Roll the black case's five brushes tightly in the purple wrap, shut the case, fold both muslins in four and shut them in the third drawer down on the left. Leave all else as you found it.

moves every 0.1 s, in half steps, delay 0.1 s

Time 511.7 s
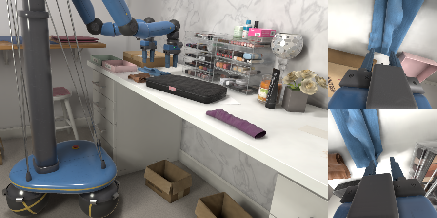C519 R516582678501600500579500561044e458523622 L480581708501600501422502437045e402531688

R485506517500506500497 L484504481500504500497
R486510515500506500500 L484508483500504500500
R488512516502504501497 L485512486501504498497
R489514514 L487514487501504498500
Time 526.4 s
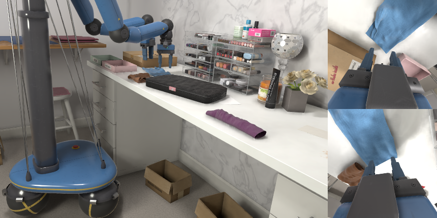C519 R507581667502600501599498511048e448531613 L480577712506600503444506418048e401531689

R504484486500534500500 L488474512501472498500
R504484486502532501500 L487476513499472497500
R503486488501530503500 L488478512499476497500
R501490494499520502500 L491486506500486500500
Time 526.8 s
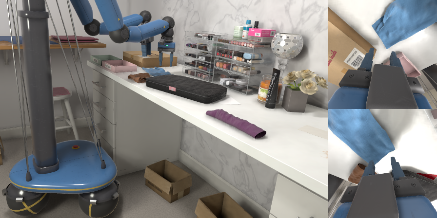C519 R508578664501600501599499485048e449531611 L477571715507600504462507408048e399532689

R501496498 L499494502500496500500
hold
L500500500
L500502500500502500497
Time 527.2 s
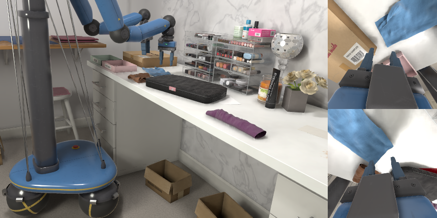C519 R508576663500600500597500476048e449531611 L477570716508600505468507405048e399532689

R497502501500508500500 L504508498500514500500
R496504502500518500500 L510512495501528503500
R497506505500522500500 L511516493501534503500
R497506505500524500500 L510516495501534503500
